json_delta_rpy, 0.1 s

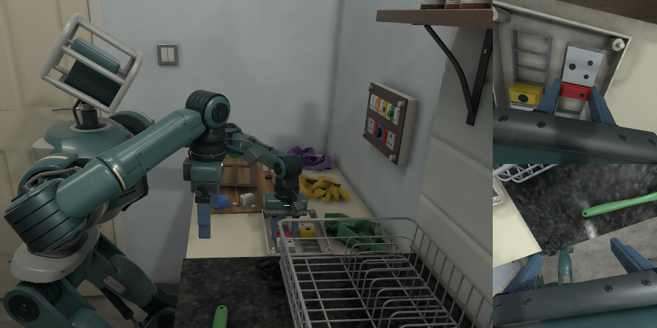R 382 -298 249, 0 0 -100, 0 -100 0, 110. L 543 3 33, 0 1 -100, -100 -9 0, 43. Base. Camera 488 -971 617, -5 93 -36, 100 6 2

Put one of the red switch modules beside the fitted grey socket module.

{"left": {"grip": 0.30}}
